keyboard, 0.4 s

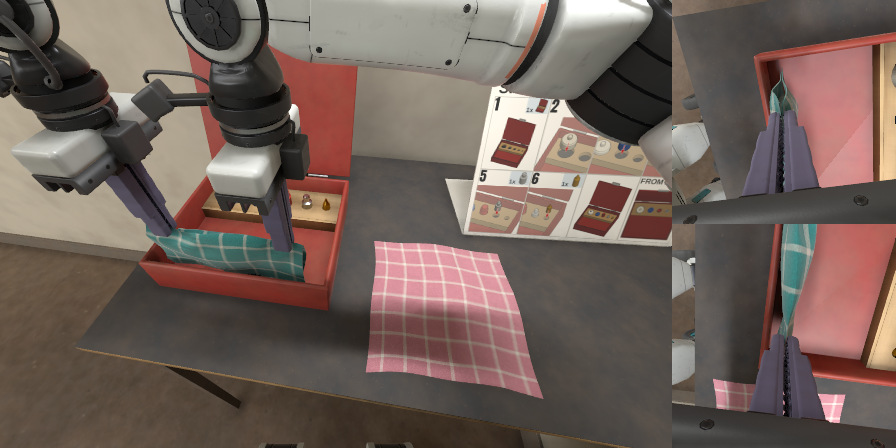R -74 294 236, 0 100 0, 16 0 99, 3. L -258 295 265, 0 100 0, 15 0 99, 3. Head 0 48. Camera 445, 0 74 67, 100 0 0

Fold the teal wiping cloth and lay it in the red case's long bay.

R> d3 f44 w16 z3 L> d1 f44 w16 x3
